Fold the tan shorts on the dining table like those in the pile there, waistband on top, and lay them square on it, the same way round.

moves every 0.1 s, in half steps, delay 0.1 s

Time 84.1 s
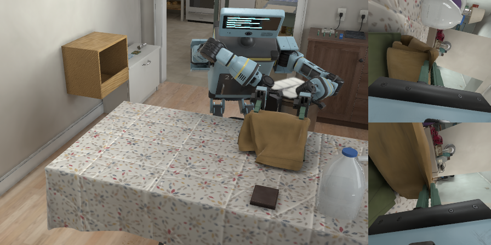C528 R584701654470529409491404473007e535650727 L630701639471529409491404472007e698699744

R505516519 L505514519
R506514516503500500500 L506514516502500499500
R504512515 L506510513
R503506510 L504506507503500500500
L501502504
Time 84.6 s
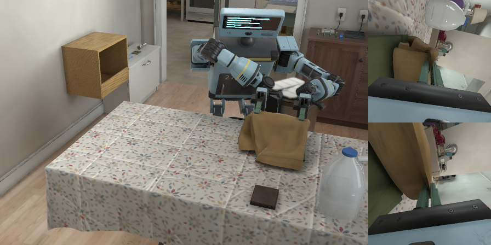C528 R585704658471530409491405471007e536650727 L632704643471531410490405471007e701700746

hold
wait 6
R502506506 L502504506
R505512512502498499500 L503510513e509502508
R506516516 L506516516500498500500e512504511
R505514519 L505516519
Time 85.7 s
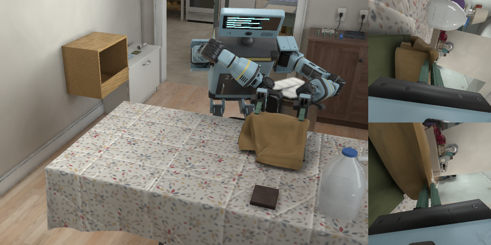C528 R586706659471531409490405470007e536651726 L632706645471531410490405470007e703701748

R507518521503500500500 L507520521503500500500
R506520523 L508520522
R508522525503500500500 L509522524502500499500
R509524526 L508524525502498499500
R509524526503500500500 L509522526503498500500
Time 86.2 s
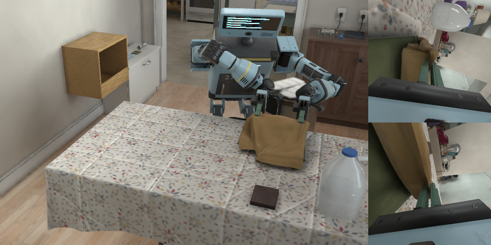C528 R588711665472533410490406469007e538653726 L634711650471533410490406469007e706704752

R509524526 L510524528
R510524528504500499500 L509524529503500500500
R509524529 L509526529504500499500
R509526529504500499500 L509524529e517500520
R509526529 L510526531502500499500
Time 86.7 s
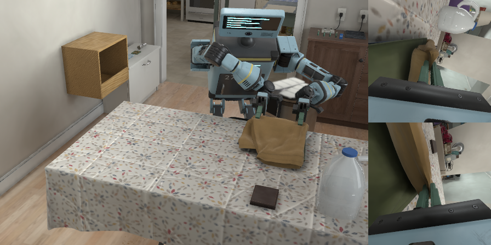C528 R590718673472536411489407466007e541655726 L636718658472535411489406466007e710706758

R511524529503500500500 L511526529504500499500
R511524529504500499500 L510524528
R510524528 L509522526504500499500
R508524525504500499500 L509522526504500499500
R508522525 L509522526504500499500
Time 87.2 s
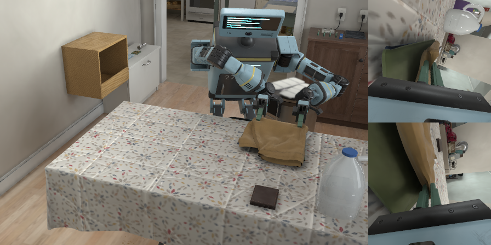C528 R593724681472539412488408463007e545659726 L639724666472538412488408463007e714707763

R509518524503500500500e505520496 L509520524
R508518522504500499500e503524495 L508518522503500500500
R507518521e501522494 L507518521504500499500
R507514518 L507514518
R506514516503500500500 L507514518
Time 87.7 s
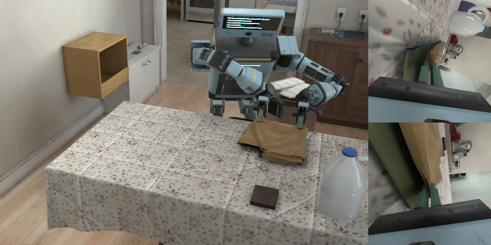C528 R594729686472541413487409461007e546663725 L641729671472541413488409461007e716707767

R502508509 L503508510503500500500
L501502504
L500500500
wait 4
L498500501
hold
